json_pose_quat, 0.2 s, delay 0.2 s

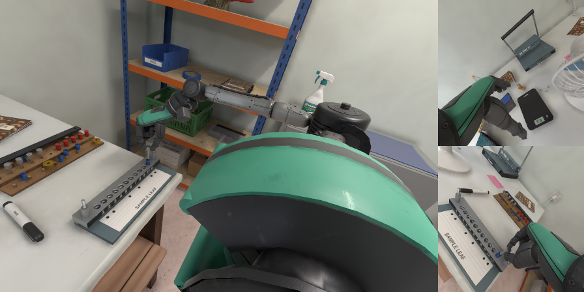R 409 -515 853, 4 2 -100, 94 34 5, 1, tips 15 35 125, 16 58 126, 7 44 64, -10 43 56, -22 42 52. L 516 242 1132, 0 0 -100, -100 0 0, 96, tips 15 12 123, 21 -106 124, 4 -106 125, -13 -107 122, -28 -104 102. Base. Head -72 30. Camera 128 -86 1227, 15 -82 -55, -93 -31 21
{"right": {"position": [0.409, -0.515, 0.853], "rotation": [0.010, 0.575, 0.818, 0.022], "gripper": 0.001, "thumb": [0.015, 0.035, 0.125], "index": [0.016, 0.058, 0.126], "middle": [0.007, 0.044, 0.064], "ring": [-0.010, 0.043, 0.056], "little": [-0.022, 0.042, 0.052]}, "left": {"position": [0.516, 0.242, 1.132], "rotation": [0.001, -0.707, 0.707, -0.001], "gripper": 0.096, "thumb": [0.015, 0.012, 0.123], "index": [0.021, -0.106, 0.124], "middle": [0.004, -0.106, 0.125], "ring": [-0.013, -0.107, 0.122], "little": [-0.028, -0.104, 0.102]}, "base": [0.000, 0.000, 0.000], "head": [-1.255, 0.524]}

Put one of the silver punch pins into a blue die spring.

{"right": {"position": [0.411, -0.515, 0.849], "gripper": 0.000, "thumb": [0.016, 0.045, 0.122], "index": [0.018, 0.048, 0.123], "little": [-0.021, 0.042, 0.052]}, "head": [-1.254, 0.524]}
